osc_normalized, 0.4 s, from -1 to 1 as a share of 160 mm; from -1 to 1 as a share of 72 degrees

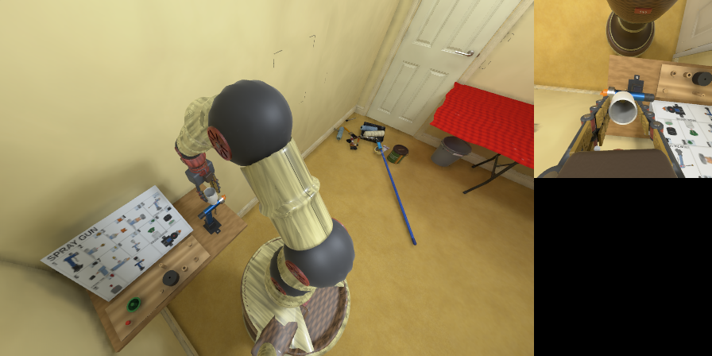R 486 -62 253, 0 0 -100, -8 100 0, 50. Base. Camera 21 132 955, 37 -47 -80, -78 -62 0

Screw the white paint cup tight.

[0.000, 0.002, -0.002, 0.000, 0.000, -0.006, 0.06, 0.000, 0.000, 0.000]
